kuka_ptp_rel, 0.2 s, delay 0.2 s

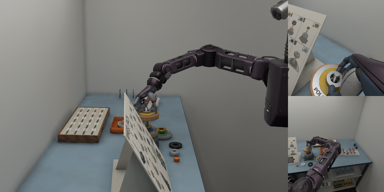R joints 100 36 -106 86 109 -36 26, 576 -26 1053, -20 42 -88, 91 42 0, 19, tips 15 17 91, 15 60 92, 5 38 53, -9 36 47, -18 35 43. Torso joints 700. Base. Camera 385 1322 1492, 14 -95 -26, -99 -15 2

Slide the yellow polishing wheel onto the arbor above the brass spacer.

PTP_REL {A1 -2.07, A2 -0.18, A3 -0.05, A4 -0.50, A5 -0.99, A6 1.19, A7 -1.08}
GRIP(4.2)
